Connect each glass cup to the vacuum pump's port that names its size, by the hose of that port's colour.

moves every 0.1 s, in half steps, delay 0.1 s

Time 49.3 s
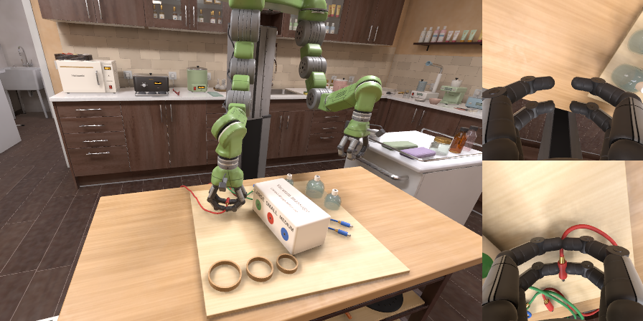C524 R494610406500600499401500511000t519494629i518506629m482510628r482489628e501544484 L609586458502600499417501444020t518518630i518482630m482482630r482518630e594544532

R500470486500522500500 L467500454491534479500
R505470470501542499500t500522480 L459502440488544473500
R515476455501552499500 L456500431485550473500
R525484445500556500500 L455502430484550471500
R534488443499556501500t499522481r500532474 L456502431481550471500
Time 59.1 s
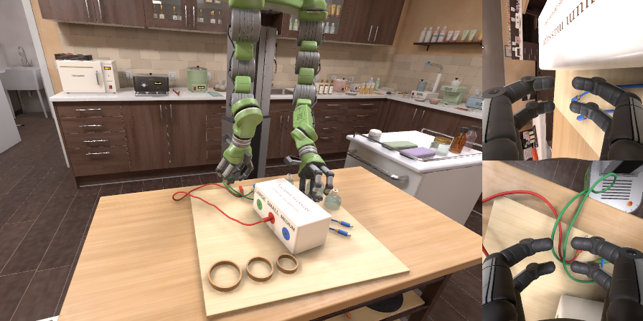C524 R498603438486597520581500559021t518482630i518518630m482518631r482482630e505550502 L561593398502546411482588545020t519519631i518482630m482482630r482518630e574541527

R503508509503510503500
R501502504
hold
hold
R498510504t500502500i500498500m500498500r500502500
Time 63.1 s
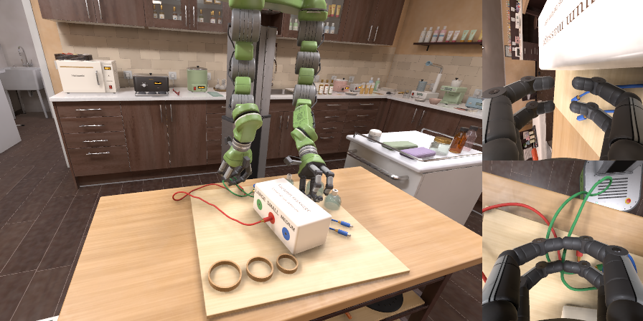C524 R498605439486597521583500556000t518495631i518506632m482507632r482493633e505551503 L561593398502546411482588545020t519518631i518482630m482482630r482518630e574541527

hold
hold
hold
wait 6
R493498498
R483498494
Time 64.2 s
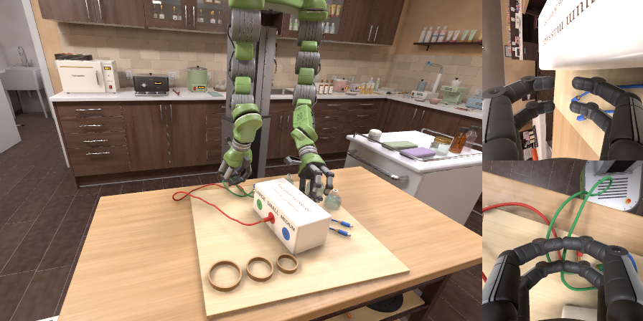C524 R498605439486597521583500556000t518495631i518506632m482507632r482493633e505551502 L561593398502546411482588545020t519518631i518482630m482482630r482518630e574541527

R466496485
R452496479501502501500
R445498475
R445500475
R445502475
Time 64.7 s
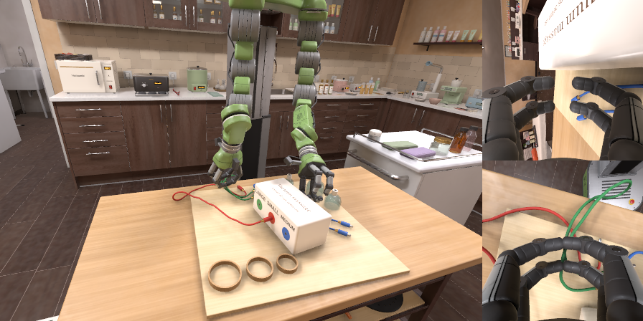C524 R487605433486596522583499555000t518495631i518506632m482507632r482493633e502549495 L561593398502546411482588545020t519519631i518482630m482482630r482518630e574541527

R445506475
R445506475
R447508476
R457518481
R468526487
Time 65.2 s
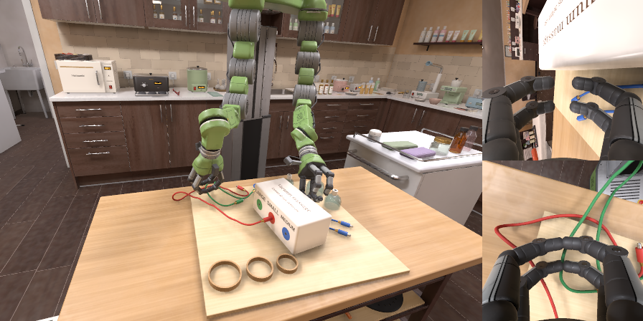C524 R472607425486596523583499555000t518495631i518506632m482507632r482493633e497547487 L561593398502546411482588545020t519518631i518482630m482482630r482518630e574541527

R483524494
R497516500
R501508504
hold
hold
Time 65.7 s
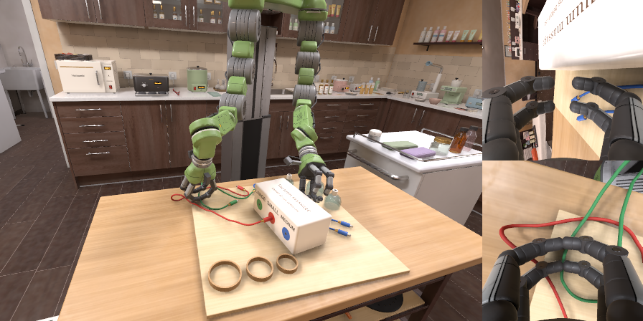C524 R469612424486596522583500555000t518495631i518506632m482507632r482493633e496548485 L561593398502546411482588545020t519518631i518482630m482482630r482518630e574541527

hold
hold
hold
hold
hold
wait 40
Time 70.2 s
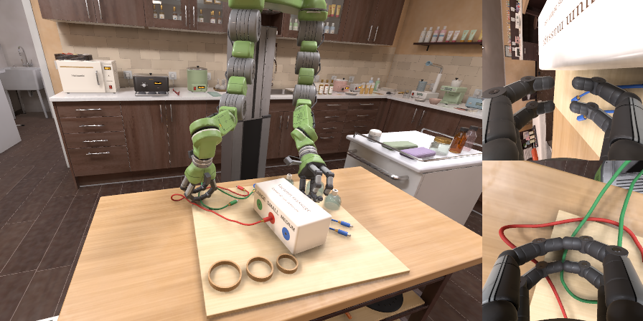C524 R469612424486596522583500555000t518495631i518506632m482507632r482493633e496548486 L561593398502546411482588545020t519519631i518482630m482482630r482518630e574541527

hold
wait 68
Ri500478484r500524482
Rt501508492i500486488m500485488r500516487
Rt501496498i500500496m500499496r500501495
Rt501488500i500511499m500510499r500490498
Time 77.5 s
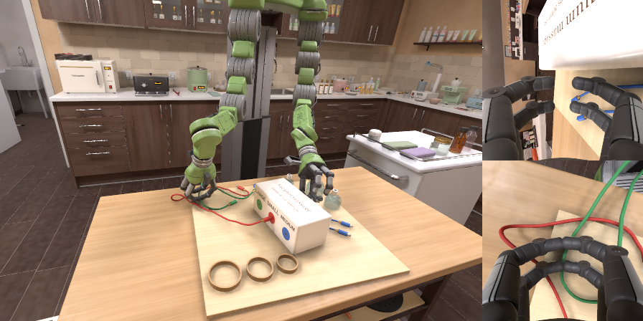C524 R469612424486596522583500555000t518495631i518506631m482507632r482493633e496548486 L561593398502546411482588545020t519519631i518482630m482482630r482518630e574541527

Rt500488500i500513500m500512499r500488498
Rm500512501r500488500
Rm500506501
Rm500501500
R500496503
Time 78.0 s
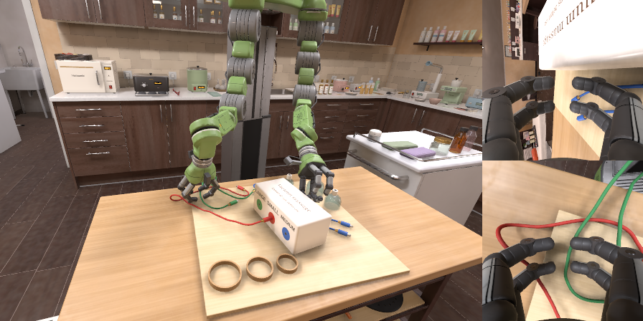C524 R469612424486596522583500555020t519482630i518518630m482519631r482481630e496548486 L561593398502546411482588545020t519518631i518482630m482482630r482518630e574541527

R500486503r500499501
R503474503499496499500
R510464502496478496500r500501500
R518458502494456494500r500502500
R528462501495446491500
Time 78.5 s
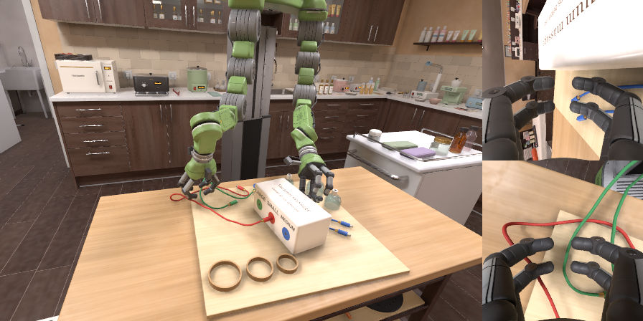C524 R470607424485597518576499564020t519482630i518518630m482518630r482480631e497548489 L561593398502546411482588545020t519519631i518482630m482482630r482518630e574541527

R535468499495442491500
R541474497496442490500
R544480494497442491500
R547486494497442491500
R547492494497442491500
